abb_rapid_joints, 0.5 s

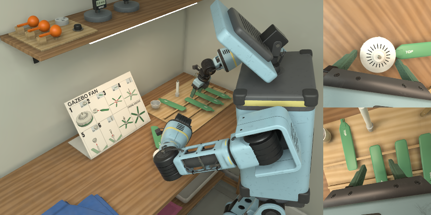R joints 50 88 -67 106 -118 51 54, 382 -547 88, 31 -14 -94, -41 -91 0, 64. L joints 71 5 -94 90 -139 87 101, 409 -39 37, 33 6 -94, 19 -98 0, 110. Torso joints 505. Base. Camera 81 1058 1098, 25 -79 -57, -95 -31 0
T_ROB_R: MoveAbsJ [50.5,87.8,-67.4,105.8,-117.7,51.2,53.8], vmax, fine, tool0;
T_ROB_R: g_MoveTo 64.2;
T_ROB_L: MoveAbsJ [71.2,5.0,-94.4,90.4,-138.7,87.2,100.8], vmax, fine, tool0;
T_ROB_L: g_MoveTo 110.0;
Set_torso [504.8];
Set_base [0.0,0.0,0.0];

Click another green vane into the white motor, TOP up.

T_ROB_R: MoveAbsJ [49.5,87.0,-67.9,104.7,-118.5,49.6,53.7], vmax, fine, tool0;
T_ROB_L: MoveAbsJ [71.2,4.7,-94.4,89.9,-138.9,87.1,100.9], vmax, fine, tool0;
